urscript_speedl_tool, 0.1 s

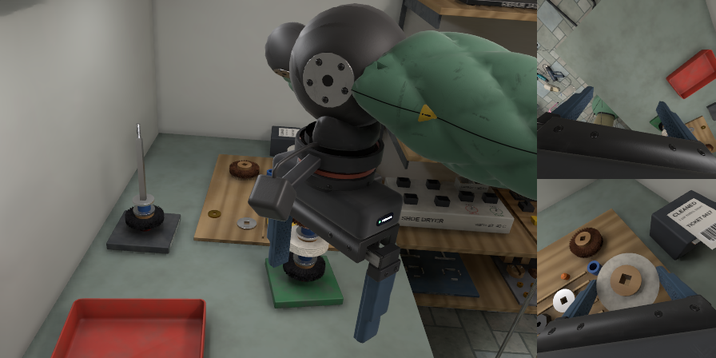R 158 682 1466, -64 71 30, 42 0 91, 99. L 66 302 350, 0 100 0, -61 0 79, 110. Base. Camera 777, 3 48 88, 100 -6 0

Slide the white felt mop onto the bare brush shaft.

speedl(in_tool([0.093, -0.010, -0.073, 0.06, -0.03, -0.06]), a=5) # right
rq_move(48) # right
speedl(in_tool([0.000, 0.000, 0.000, 0.00, 0.00, 0.00]), a=5) # left
rq_move(0) # left
set_base([0.000, 0.000, 0.00])
